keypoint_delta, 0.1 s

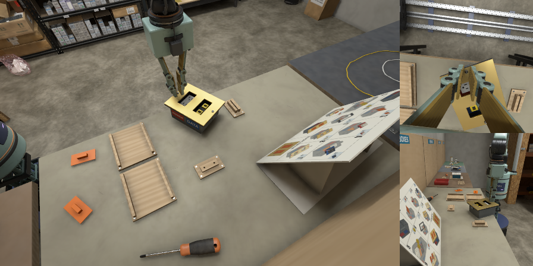R -90 473 531, 0 100 0, 90 0 44, 14. Base. Camera 570, -1 82 57, 100 1 0

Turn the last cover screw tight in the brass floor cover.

R500500500506500490493500509 B500500500
